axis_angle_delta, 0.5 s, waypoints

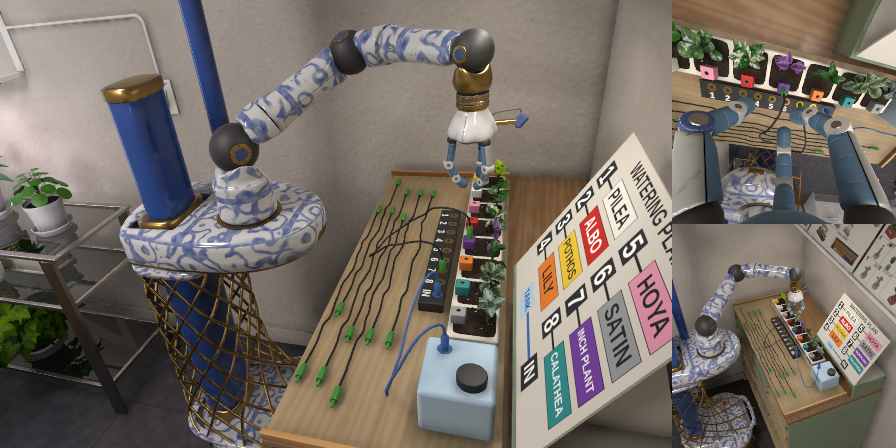R 581 6 222, 2 -2 -100, -31 -95 1, 35, tips 0 -45 147, 14 8 147, -13 8 147. Base. Camera 622 -910 661, -31 81 -50, 95 29 -11

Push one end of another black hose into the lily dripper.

position: -3.1 -4.8 0.0; rotation: -0.03 -0.04 1.00 39.7; gripper: 3.5; thumb: 0.0 0.0 0.0; index: 0.0 0.0 0.0; middle: 0.0 0.0 0.0
base: 0.0 0.0 0.0
